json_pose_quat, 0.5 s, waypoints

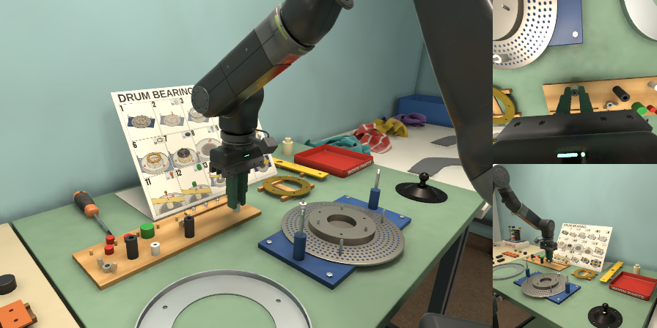R 510 -287 914, 0 0 -100, 48 88 0, 14. Base. Camera 320 348 1239, 24 -91 -34, -96 -27 2
{"arm": {"position": [0.510, -0.287, 0.914], "rotation": [0.003, 0.250, 0.968, -0.001], "gripper": 0.014}, "base": [0.000, 0.000, 0.000]}

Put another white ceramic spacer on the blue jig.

{"arm": {"position": [0.337, -0.239, 0.955], "rotation": [-0.003, 0.223, 0.975, 0.001], "gripper": 0.000}}
